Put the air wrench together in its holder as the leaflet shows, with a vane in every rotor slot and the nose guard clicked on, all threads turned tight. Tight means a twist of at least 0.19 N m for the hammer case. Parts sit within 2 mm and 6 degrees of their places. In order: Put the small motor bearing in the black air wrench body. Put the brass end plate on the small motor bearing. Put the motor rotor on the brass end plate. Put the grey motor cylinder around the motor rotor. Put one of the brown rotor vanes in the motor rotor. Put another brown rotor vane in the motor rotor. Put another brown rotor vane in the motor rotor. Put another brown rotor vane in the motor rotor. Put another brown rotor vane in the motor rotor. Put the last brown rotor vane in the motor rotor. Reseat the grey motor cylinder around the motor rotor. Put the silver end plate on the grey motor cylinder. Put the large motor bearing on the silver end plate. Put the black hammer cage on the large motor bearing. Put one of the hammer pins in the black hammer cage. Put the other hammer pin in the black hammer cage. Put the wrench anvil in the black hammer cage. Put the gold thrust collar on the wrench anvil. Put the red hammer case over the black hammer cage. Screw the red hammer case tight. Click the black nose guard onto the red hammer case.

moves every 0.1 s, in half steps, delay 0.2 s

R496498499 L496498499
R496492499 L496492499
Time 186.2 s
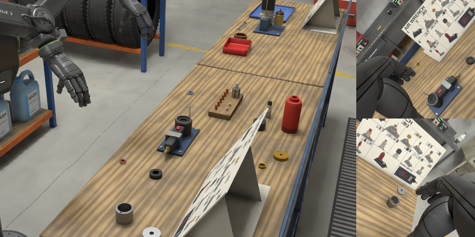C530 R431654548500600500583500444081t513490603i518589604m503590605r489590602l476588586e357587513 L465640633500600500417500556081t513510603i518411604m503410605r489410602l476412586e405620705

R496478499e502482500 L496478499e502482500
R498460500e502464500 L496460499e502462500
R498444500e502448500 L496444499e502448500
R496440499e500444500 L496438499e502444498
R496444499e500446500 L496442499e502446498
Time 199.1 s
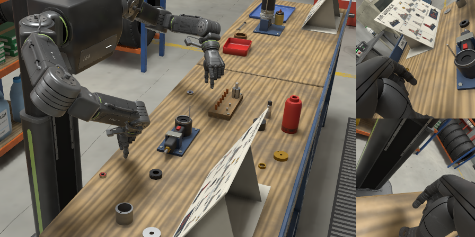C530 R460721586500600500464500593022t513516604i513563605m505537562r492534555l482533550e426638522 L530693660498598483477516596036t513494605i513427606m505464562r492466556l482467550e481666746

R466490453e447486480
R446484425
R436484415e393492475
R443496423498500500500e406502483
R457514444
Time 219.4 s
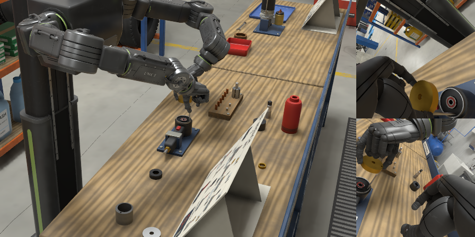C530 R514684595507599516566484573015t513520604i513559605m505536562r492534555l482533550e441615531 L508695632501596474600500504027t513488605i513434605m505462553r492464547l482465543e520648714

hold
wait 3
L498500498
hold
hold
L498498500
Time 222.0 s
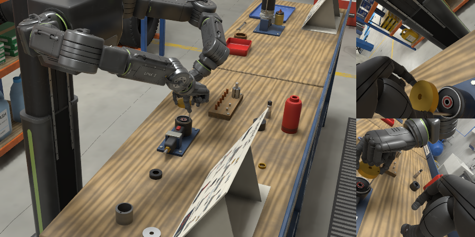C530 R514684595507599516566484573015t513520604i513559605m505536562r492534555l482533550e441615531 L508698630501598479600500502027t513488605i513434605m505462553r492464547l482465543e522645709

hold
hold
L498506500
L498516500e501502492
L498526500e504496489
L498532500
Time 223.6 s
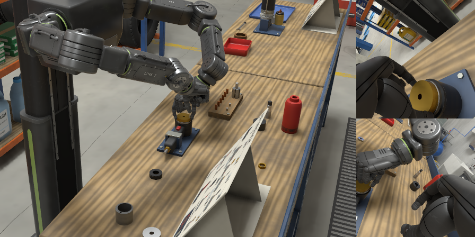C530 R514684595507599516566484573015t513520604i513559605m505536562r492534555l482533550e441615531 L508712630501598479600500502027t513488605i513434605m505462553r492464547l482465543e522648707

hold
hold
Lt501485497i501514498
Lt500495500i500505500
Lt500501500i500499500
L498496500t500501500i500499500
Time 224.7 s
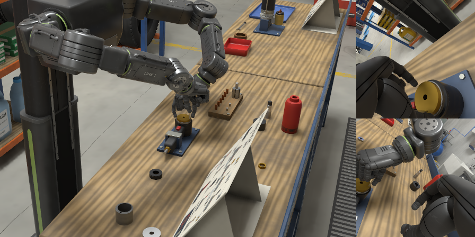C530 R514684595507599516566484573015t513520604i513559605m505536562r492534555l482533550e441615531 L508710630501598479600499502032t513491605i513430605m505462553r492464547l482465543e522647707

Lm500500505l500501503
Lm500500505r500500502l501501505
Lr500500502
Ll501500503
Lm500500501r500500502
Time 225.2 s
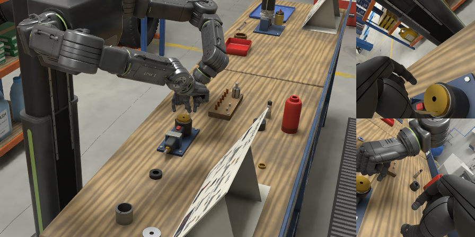C530 R514684595507599516566484573015t513520604i513559605m505536562r492534555l482533550e441615531 L508705630501598479600499502038t513496605i513427605m505463561r492466552l482467548e522644708

Li500499500m500500501l500500501
Lt500503500i501495500m500500510
Lt500509500i504490500m499489529
Lt500513499i505488499m499463540r500500501
Lt500511498i505491499m500451531
Li504494499m501460514
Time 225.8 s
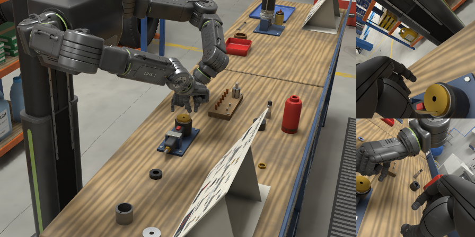C530 R514684595507599516566484573015t513520604i513559605m505536562r492534555l482533550e441615531 L508705630501598479600499502057t513504605i516417605m504452592r492466554l482467550e523644708

Lt500503499m501478501
hold
hold
hold
hold
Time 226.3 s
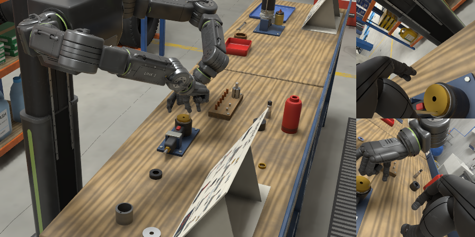C530 R514684595507599516566484573015t513520604i513559605m505536562r492534555l482533550e441615531 L508705630501598479600499502081t513511603i520411604m505410605r492466555l482467550e523644708

L498466502t500489501i500505501m500506500
L499436504t500483501i500511501m500512500e505456505
L511410518502490500500t500484501i500513500m500513500
L526410535504480503500t500487500i500511500m500513500e493436541
L541434556505468507500t500487500i500512500m500512500e479454563
L552462570506460509500t500488500i500513500m500512500e471470570
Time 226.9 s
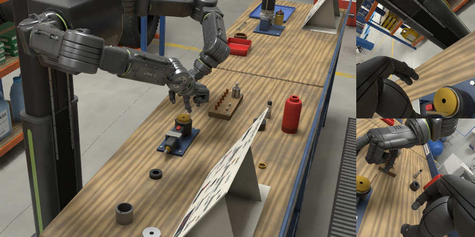C530 R514684595507598516566484573015t513520604i513559605m505536562r492534555l482533550e441615531 L509695632502598479600499505059t513494604i520424605m505423605r492466555l482467550e523639710

L557488579506456511500t500490500i500512500m500512500e465486573
L561506582508454510500t500497500m500510500
L561510580507454507500t500498500i500505500m500505500
L561514580509452508500t500501500i500501500m501500500
L561514580507452505500t500493499i499504499m500502499r500500499l500500499
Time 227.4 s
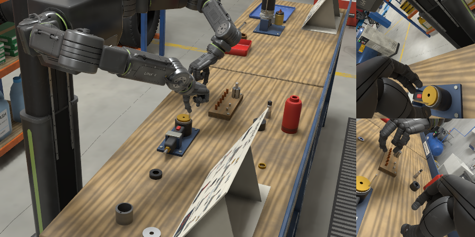C530 R514684595507599516566484573015t513520604i513559605m505536562r492534555l482533550e441615531 L522690648501599484593505537028t513481604i520440605m505441605r492466555l482467550e515633727

L559514582507452505500t499500500i500501500m501500500r500500501l501500500
L559514580507454505500t500494499i500504499m500504499r499500500l500500499
L559514580507454505500t500501501i500500501m500501501r500500501l500500501
L561514580509454504500t501495499i500502500m499502500r500500499l499500500
L561512580509452504500t500502501i500499501m500499501r500500501l500500501
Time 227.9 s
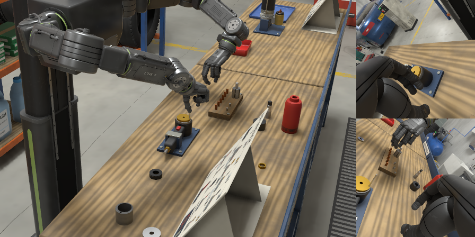C530 R514684595507599516566484573015t513520604i513559605m505536562r492534555l482533550e441615531 L534693664500599488577507564021t513477604i520444605m506443604r492466555l482467550e508633736

L561512580508452503500t500502500i500499500
L559514580508452503500
L559514580508454501500
L559514580508454501500
L559512580508454499500r500500499
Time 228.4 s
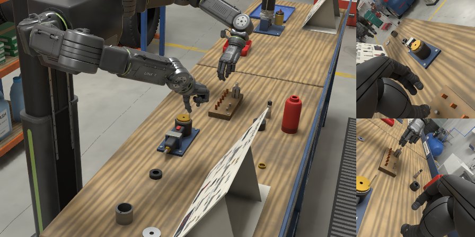C530 R514684595507599516566484573015t513520604i513559605m505536562r492534555l482533550e441615531 L548696682500600494547505588023t513479604i520443605m505442606r492466556l482467551e502633742

L557514577508454499500
L549524566508462499500
L536534549506470499500
L519528528
L508516512502492498500
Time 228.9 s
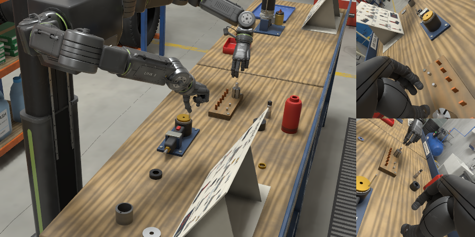C530 R514684595507599516566484573015t513520604i513559605m505536562r492534555l482533550e441615530 L559700697499600499521501598024t513479604i520443605m505442606r492466555l482467551e501634743

hold
hold
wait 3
L496498497
hold
L496496497
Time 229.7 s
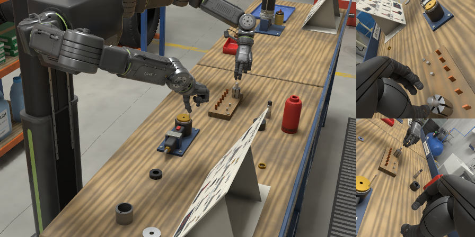C530 R514684595507599516566484573015t513520604i513559605m505536562r492534555l482533550e441615530 L561703699500600500516500599024t513479604i520443605m505442606r492466555l482467551e501635743

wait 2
L496498499
hold
L496502499
L496518499
L496538497
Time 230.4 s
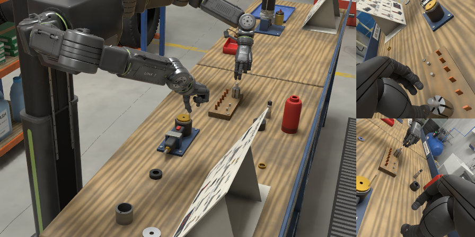C530 R514684595507599516566484573015t513520604i513559605m505536562r492534555l482533550e441615530 L561703699500600500516500599024t513479604i520443605m505442606r492466555l482467551e501635743

L496546497
L496542497
L496528499
hold
hold
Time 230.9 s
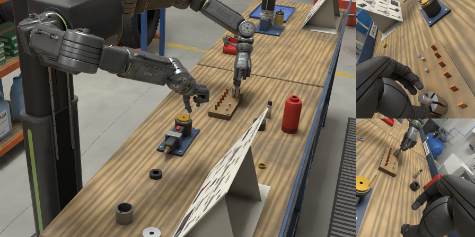C530 R514684595507599516566484573015t513520604i513559605m505536562r492534555l482533550e441615530 L561711699500600500516500599024t513479604i520443605m505442606r492466555l482467551e503637741

hold
hold
Lt500496500i500505500m500506500
hold
Lt500496500i500505500m500506500
Lt500496500i500506500m500506500
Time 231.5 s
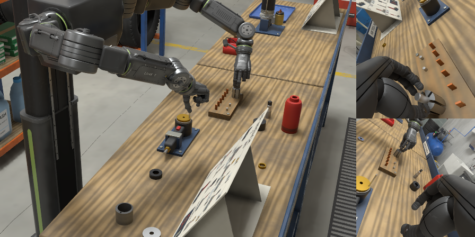C530 R514684595507599516566484573015t513520604i513559605m505536562r492534555l482533550e441615530 L561712699500600500516500599019t513477604i520445606m506445606r492466555l482467551e503637741

Li500505500m500506500
Lt500496500i500506499m500506499
Lt500496500i500506499m500501499
Lt500499500i500504500
Lt500496499i499501500m499503499l500500499
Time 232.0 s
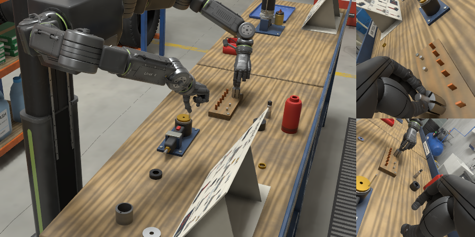C530 R514684595507599516566484573015t513520604i513559605m505536562r492534555l482533550e441615530 L561712699500600500516500599007t513472605i520453605m506453606r492466555l482467551e503637741

L496498499t501492497i499503498m499506498r500500498l500500498
L494482497i499503498l501500498
L493454495t501492497i499505498m500506498r500500498l501500498
L478432474498500500500r500500498l501500498
L453426443498498500500r500500498
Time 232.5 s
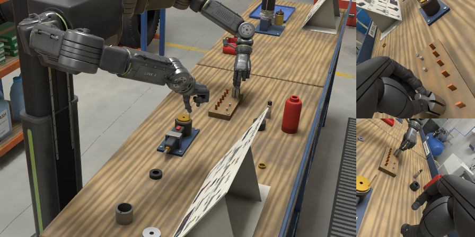C530 R514684595507599516566484573015t513520604i513559605m505536562r492534555l482533550e441615530 L561709699500600500516500599004t513470604i520453605m505454605r492466553l482467548e502636742

L432432415t500491497i499505498r500500498l500500498
L419438398498496502500t500490497i499506498r500500498l500500498
L415442393t500488497i498506498m500506498r500500498
L413444393496496501500m500506497r500500498l500499498
L412446393r500500498
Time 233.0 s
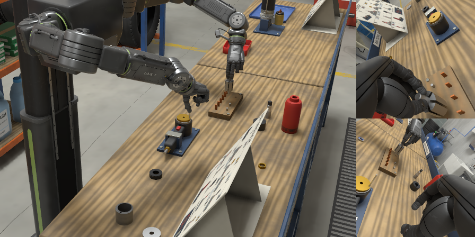C530 R514684595507599516566484573015t513520604i513559605m505536562r492534555l482533550e441615530 L550697685500600500514500599003t513471604i520454605m505455606r492466551l482467546e497633746

L412446391496496501500t500489496r500499498l500499498
L412444391
L412444391496498501500
Re502502502 L412444391496498501500e536492472
L412446391496496501500r499499499l500499499
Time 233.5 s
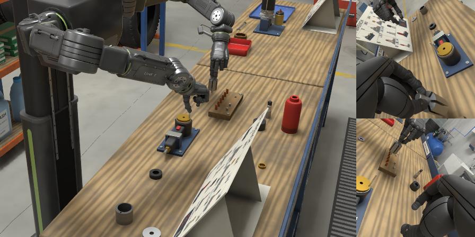C530 R514684595507599516566484573015t513520604i513559605m505536562r492534555l482533550e441615530 L533686663500600498512502599004t513470604i520453605m506455606r492466548l482466543e496632747

L412450391496496501500
L410460390
L418492400496498501500
L433538419
L453578445
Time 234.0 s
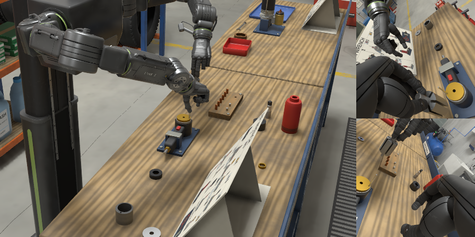C530 R514684595507599516566484573015t513520604i513559605m505536562r492534555l482533550e441615531 L513677638500600496509504600004t513470604i520453605m506455606r491465547l482465542e508630736

L473596471e525532462
L486584489e514524478
L494552499
hold
hold
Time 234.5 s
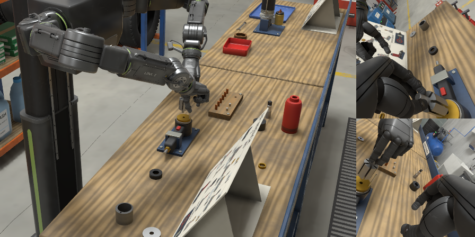C530 R514684595507599516566484573015t513520604i513559605m505536562r492534555l482533550e441615531 L508692631499600495509505599004t513470604i520453605m506455606r491465547l482465542e513634729

hold
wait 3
L498500502
Lt499489496r500499500
hold
L498498500
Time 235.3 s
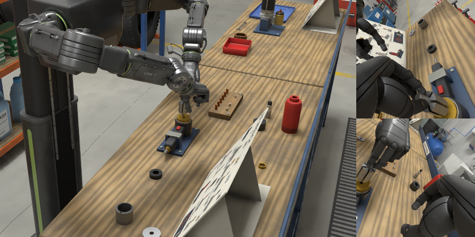C530 R514684595507599516566484573015t513520604i513559605m505536562r492534555l482533550e441615531 L508693631499600495509505599004t513470604i520453605m506455606r491465547l482465542e513635729

hold
hold
L498498498499512496500
L496498497496524491500
L496498497495524493500
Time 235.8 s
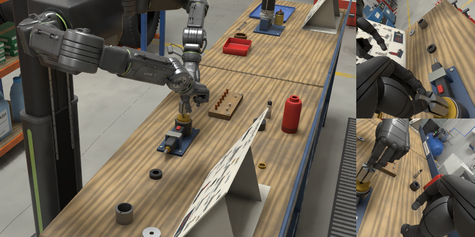C530 R514684595507599516566484573015t513520604i513559605m505536562r492534555l482533550e441615531 L508694631499600495509505599004t513470604i520454605m506455606r491464547l482465542e513635729

hold
hold
hold
hold
L498498500500500498500
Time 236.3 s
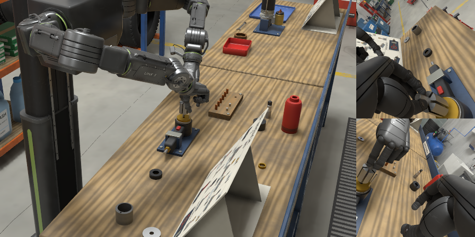C530 R514684595507599516566484573015t513520604i513559605m505536562r492534555l482533550e441615531 L508694631502600493521507598004t513470604i520454605m506455606r491464547l482465542e514635729

L498500500
L498502500500502498500
L496506501
L496506501
L496506499
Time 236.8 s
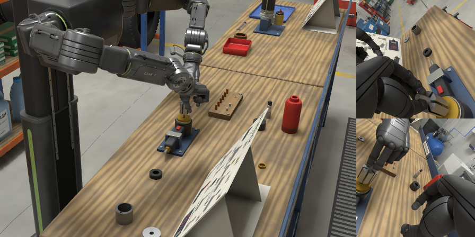C530 R514684595507599516566484573015t513520604i513559605m505536562r492534555l482533550e441615531 L508694631503600493521506598004t513470604i520454605m506455606r491464547l482465542e514635729

hold
L498500500
hold
hold
hold
L496504501500498498500
